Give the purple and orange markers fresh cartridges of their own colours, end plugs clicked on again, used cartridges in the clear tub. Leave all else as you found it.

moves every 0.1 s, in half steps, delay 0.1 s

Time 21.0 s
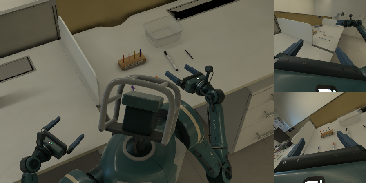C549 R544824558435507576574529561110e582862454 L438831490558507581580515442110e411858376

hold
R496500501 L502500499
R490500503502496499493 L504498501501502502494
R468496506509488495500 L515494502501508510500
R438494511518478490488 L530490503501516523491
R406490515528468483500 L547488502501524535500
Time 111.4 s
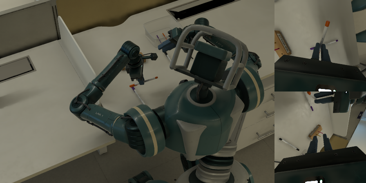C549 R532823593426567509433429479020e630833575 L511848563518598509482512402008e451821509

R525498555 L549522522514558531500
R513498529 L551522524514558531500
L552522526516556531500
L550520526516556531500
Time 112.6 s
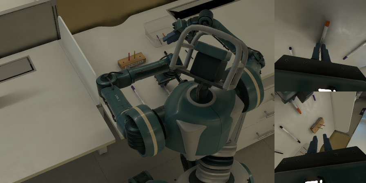C549 R535823601427567510432429479020e632831575 L533866574485595529411500454008e474815527

L500506500e500500500
Le500500500
hold
hold
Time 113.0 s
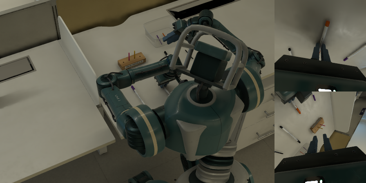C549 R535823601427567510432429479020e632831575 L533866574485595529411500454008e474815527

hold
L500500500500500500514
hold
hold
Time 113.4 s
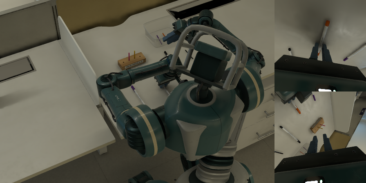C549 R535823601427567510432429479020e632831575 L533866574485595529411500454022e474815527

hold
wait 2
L500496500
L499488498500500500503
L499468498
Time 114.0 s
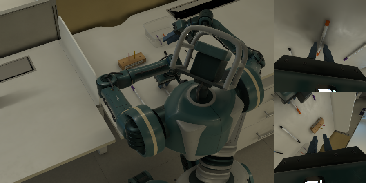C549 R535823601427567510432429479020e632831575 L533865574485595529411500454023e473815527

L498446494500500500514
L495424485
L493410477500500500515e486450502
L492412473e484428501
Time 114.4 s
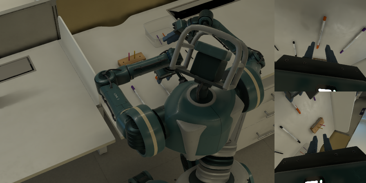C549 R535823601427567510432429479020e632831575 L533850571486595529411501454045e471808527

L492424473500500500505e483420499
L494450481e488444495
L497476490
hold
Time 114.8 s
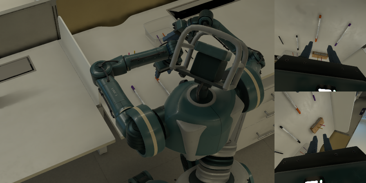C549 R535823601427567510432429479020e632831575 L531839567486594530411501454050e469796527

hold
L500500500
hold
hold
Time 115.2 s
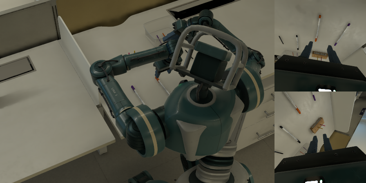C549 R535823601427567510432429479020e632831575 L531839567486595529411501454050e469796527

hold
hold
hold
hold
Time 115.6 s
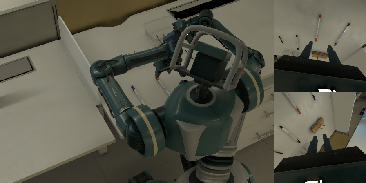C549 R535823601427567510432429479020e632831575 L531839567486595529411501454050e469796527

done
